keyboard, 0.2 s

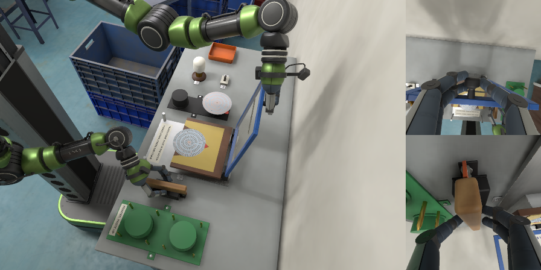R -112 887 357, 68 72 -12, 21 -4 98, 30, tips 0 -24 146, 12 22 146, -12 23 146. L 207 569 470, 20 98 -5, -25 0 -97, 17, tips 0 18 145, 12 -17 146, -12 -15 146. Base. Camera 1761, 2 84 54, 100 -3 0

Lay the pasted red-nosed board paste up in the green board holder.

R> z4 middle 0 -2 0 L> x15
